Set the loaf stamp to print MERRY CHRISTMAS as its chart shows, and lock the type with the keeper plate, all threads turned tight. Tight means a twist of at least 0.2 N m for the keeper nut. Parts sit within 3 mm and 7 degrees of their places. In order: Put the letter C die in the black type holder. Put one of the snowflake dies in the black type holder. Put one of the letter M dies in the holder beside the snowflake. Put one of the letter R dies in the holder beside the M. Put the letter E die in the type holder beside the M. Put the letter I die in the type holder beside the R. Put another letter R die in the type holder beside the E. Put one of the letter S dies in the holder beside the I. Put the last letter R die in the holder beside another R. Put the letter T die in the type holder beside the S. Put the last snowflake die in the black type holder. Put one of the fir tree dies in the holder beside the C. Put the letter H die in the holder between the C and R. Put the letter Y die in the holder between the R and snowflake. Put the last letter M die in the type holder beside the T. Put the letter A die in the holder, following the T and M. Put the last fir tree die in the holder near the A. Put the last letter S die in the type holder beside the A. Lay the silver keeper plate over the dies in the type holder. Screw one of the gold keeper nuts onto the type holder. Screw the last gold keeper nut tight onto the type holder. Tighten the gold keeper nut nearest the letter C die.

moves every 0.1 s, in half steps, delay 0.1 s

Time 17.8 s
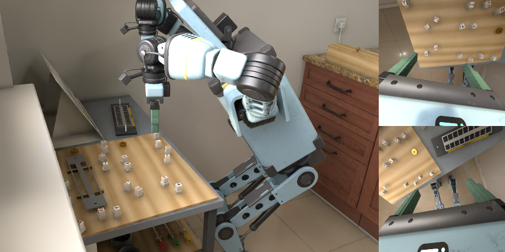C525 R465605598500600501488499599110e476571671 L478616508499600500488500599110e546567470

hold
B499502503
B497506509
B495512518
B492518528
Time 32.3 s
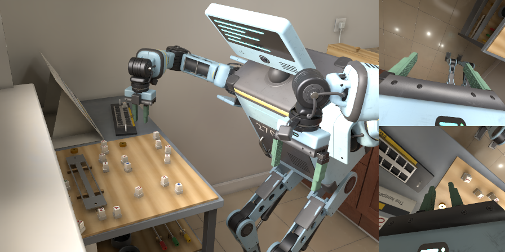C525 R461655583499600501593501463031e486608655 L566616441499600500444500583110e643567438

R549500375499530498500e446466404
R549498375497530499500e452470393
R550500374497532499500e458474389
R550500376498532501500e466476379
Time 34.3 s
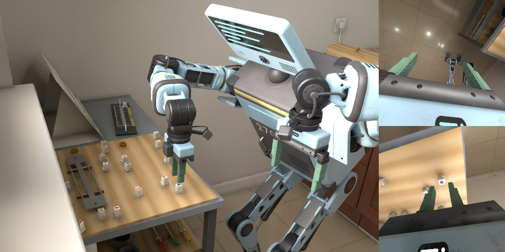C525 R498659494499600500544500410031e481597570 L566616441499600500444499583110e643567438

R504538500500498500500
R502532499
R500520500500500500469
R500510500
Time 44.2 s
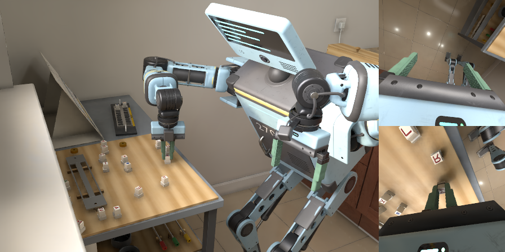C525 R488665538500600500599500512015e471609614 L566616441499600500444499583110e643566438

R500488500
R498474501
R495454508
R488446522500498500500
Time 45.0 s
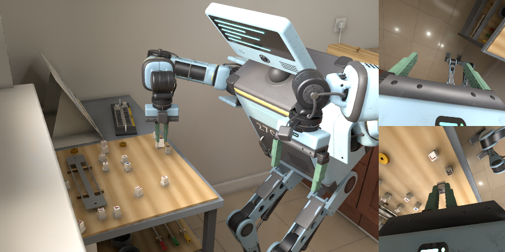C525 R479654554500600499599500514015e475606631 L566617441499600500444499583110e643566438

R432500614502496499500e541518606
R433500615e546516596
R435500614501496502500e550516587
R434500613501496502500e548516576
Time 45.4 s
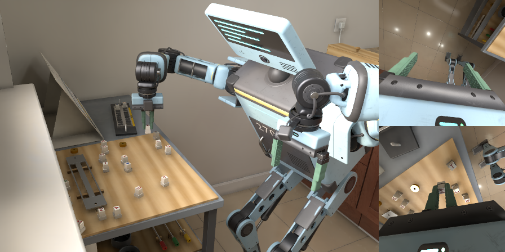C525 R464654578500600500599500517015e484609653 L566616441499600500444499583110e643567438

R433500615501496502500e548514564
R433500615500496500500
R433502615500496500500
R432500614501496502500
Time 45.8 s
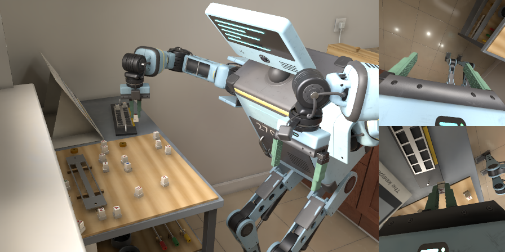C525 R449654604501600499598500520015e494613665 L566616441499600500444499583110e643566438

R434500613501496502500
R434500613503496501500
R436500612503496501500
R442504598501496502500
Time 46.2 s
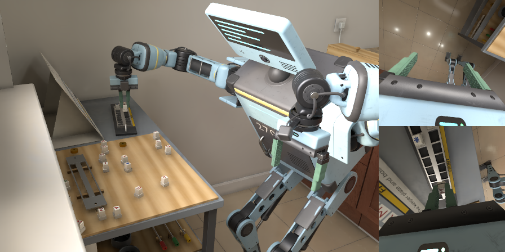C525 R435654628501600500597499523015e499614669 L566616441499600500444499583110e643566438

R455510575
R469518548501498502500
R483526522
R493530504
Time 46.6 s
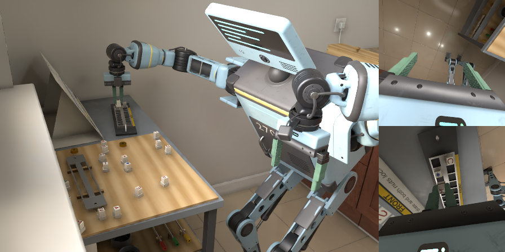C525 R428658640500600500597500525015e499614669 L566616441499600500444499583110e643566438

R497522499
R499512498
hold
hold
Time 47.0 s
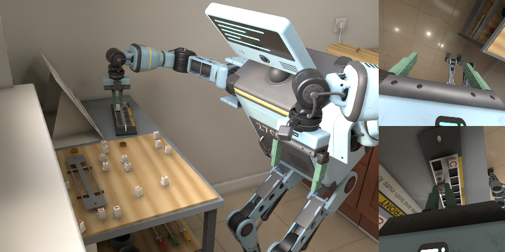C525 R427661640500600500597500525015e499614669 L566616441499600500444499583110e643566438

R500500500
hold
R500502500
R500504500
R500508500500502500500
R500510500
R500510500
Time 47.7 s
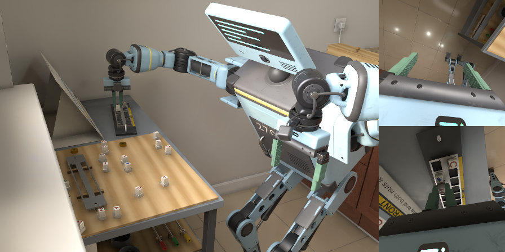C525 R427662640500600500597500524015e499615670 L566616441499600500444499583110e643566438

R500512500
R500512500
R500508500
hold
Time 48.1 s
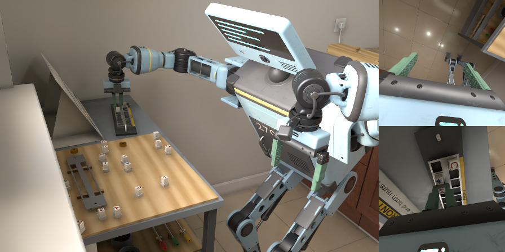C525 R427665640500600500597500524015e499615670 L566616441499600500444499583110e643566438

hold
R500502500500500500510
R500502500500500500509
hold
hold
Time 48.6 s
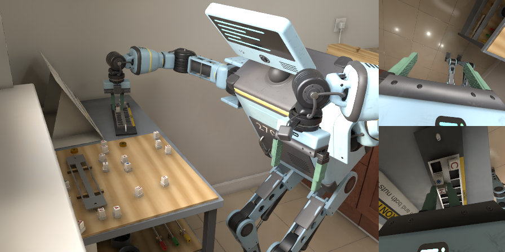C525 R427665640500600500597500524024e499615670 L566616441499600500444499583110e643566438

R500494500
R500486500
R501474497500498500500
R506460491500494500500
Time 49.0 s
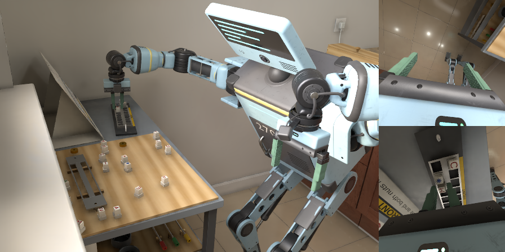C525 R427662640500600500597500524024e499615669 L566616441499600500444499583110e643566438

R517458475500486500507
R535474450500472500500
R550490426500460500500
R564498410500450500500
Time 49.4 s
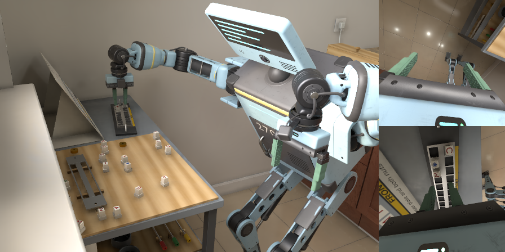C525 R434656630500600500590501543031e500614670 L566616441499600500444500583110e643566438

R568500402500446500500
R571500399500444500500
R571500396500444500500
R571500396501444497500
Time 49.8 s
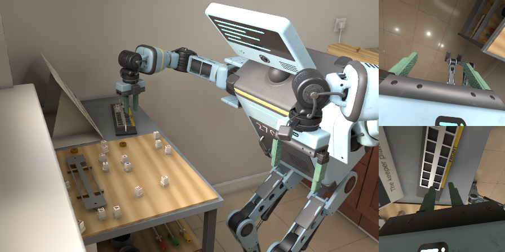C525 R450656608499600500565501576031e497614668 L566616441499600500444500583110e643566438

R570502397501444497500
R570502397499442498500e459492457 Le500500500
R570500397500444500500e455486451
R571498396500444500500
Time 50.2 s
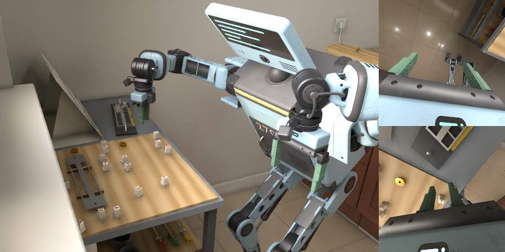C525 R465656586500600500528500596031e489613659 L566616441499600500444500583110e643566438

R571500396500444500500
R569502400499444498500
R568502405499446498500
R560504415499454498500
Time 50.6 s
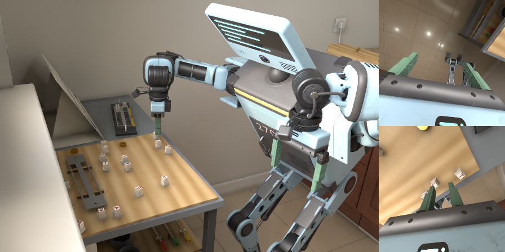C525 R481656564500600500486500599031e478612641 L566616441499600500444500583110e643566438

R545504433500464500500e472494430
R527504460500478500500e485494457
R513502483e494496480
R504502495497498499500
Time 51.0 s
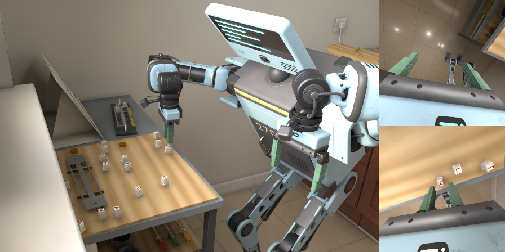C525 R488657555500600500468499595031e474611630 L566616441499600500444500583110e643566438

hold
R498500501500500500500
hold
hold
R497510499
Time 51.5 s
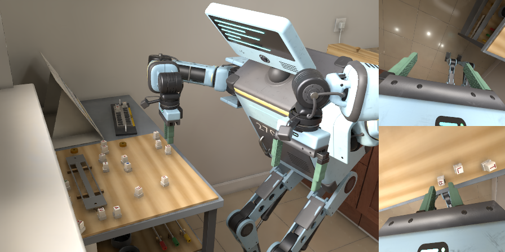C525 R488657555500600500468500595031e474611630 L566616441499600500444499583110e643566438

R494520499
R494530499
R496534498
R499528498
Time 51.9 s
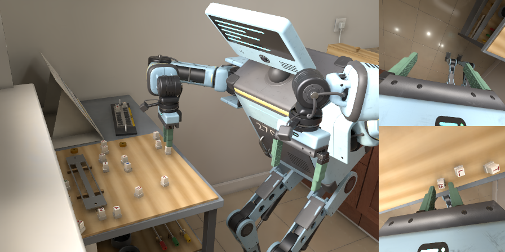C525 R487662554500600500468500595031e474614630 L566616441499600500444499583110e643566438

R500520500500500500469
R500510500
hold
hold
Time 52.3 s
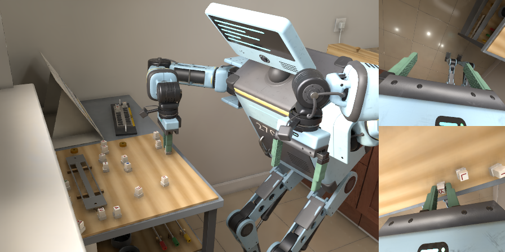C525 R487665554500600500468500595015e474615630 L566616441499600500444499583110e643566438

R500498500
R500490500
R500478500
R499460506500502500500
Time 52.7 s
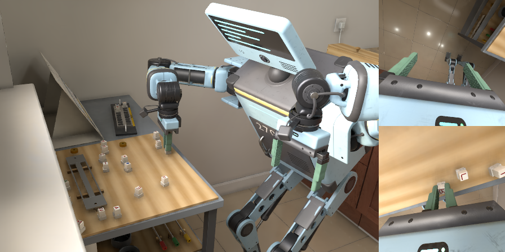C525 R487664554500600500468500595015e474614630 L566616441499600500444499583110e643566438

R492446514500506500500
R478456540500520500500
R462476567500536500500e528486570
R449490591500548500500
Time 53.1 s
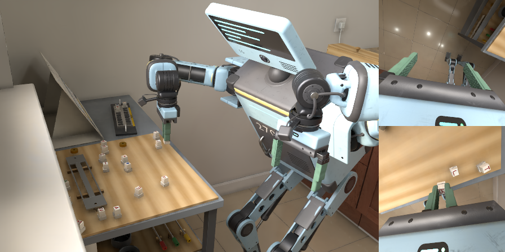C525 R483655560500600500478500598015e477611639 L566616440499600500444499583110e643566438

R440496607500556500500
R437500613500560500500
R436500612500560500500
R436500612500560500500
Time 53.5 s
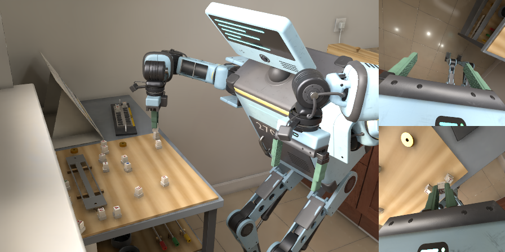C525 R470654583500600499521501598015e489612659 L566616441499600500444499583110e643566438

R436500612500560500500
R436500612500560500500
R437500613502560499500
R437500613502560499500
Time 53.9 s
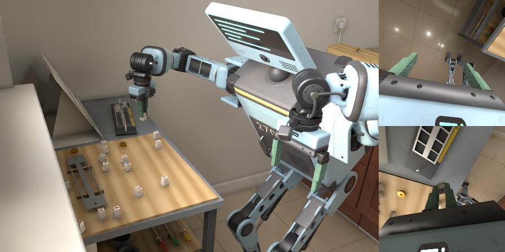C525 R456654607500600499562500578015e500614671 L566616441499600500444499583110e643566438

R436500612501560502500
R437500611501558502500
R442502603500554500500e510504508
R452508582500544500500e502506503
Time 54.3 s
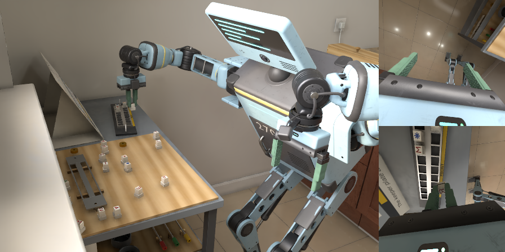C525 R442654632500600499590500544015e505614674 L566616441499600500444499583110e643566438

R464516556501532502500e501504502
R479524527501516502500e501502502
R492530510e502502503
R498524501e502502503
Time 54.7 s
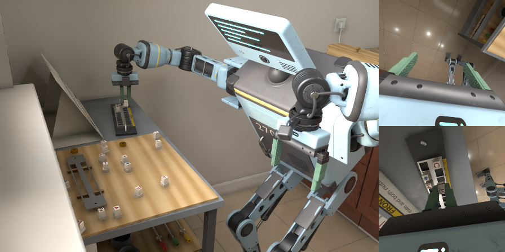C525 R436658642500600499597500525015e505615675 L566616441499600500444499583110e643566438

R500516500500500500500e502500503
Re501500502
hold
hold
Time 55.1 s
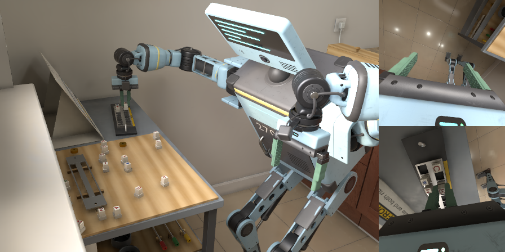C525 R436661642500600500597500525015e506615675 L566616441499600500444499583110e643566438

R499502498
R499506498500502500500
R500510500
R500510500
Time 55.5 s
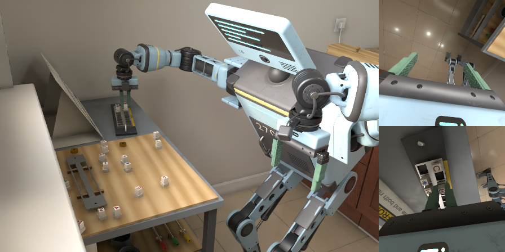C525 R436662642500600500597500524015e506615675 L566616441499600500444499583110e643566438

R500510500
R500512500
R500512500
R500510500
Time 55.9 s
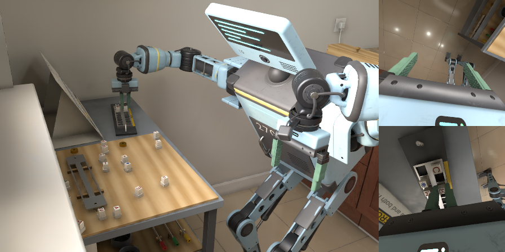C525 R436665642500600500597500524015e506615675 L566616441499600500444499583110e643566438

hold
hold
R500500500
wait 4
R500502500500500500510
R500502500500500500509
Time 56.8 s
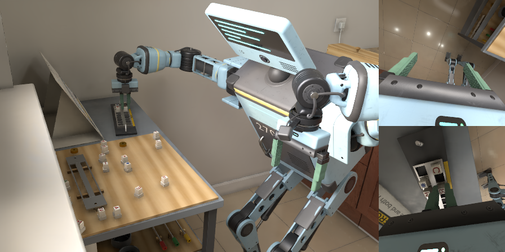C525 R436665642500600500597500524015e506615675 L566616441499600500444499583110e643566438

hold
hold
R500496500
R500488500
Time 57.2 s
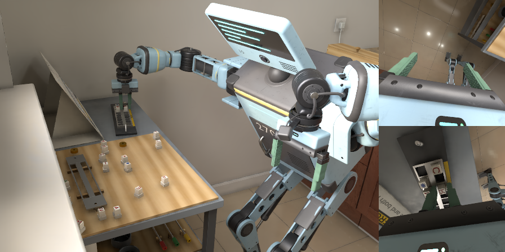C525 R436665642500600500597500524024e506615675 L566616441499600500444499583110e643566438

R501476497500502500500
R502460489500506500500
R506456468500514500507
R513472435500530500500
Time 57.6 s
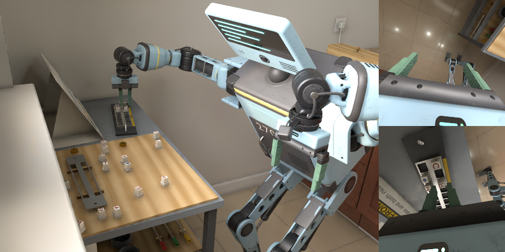C525 R436657639500600500598500519030e504614674 L566616441499600500444500583110e643566438

R520488405500544500500
R523496384499554498500
R524500374499560498500
R525502368499562498500
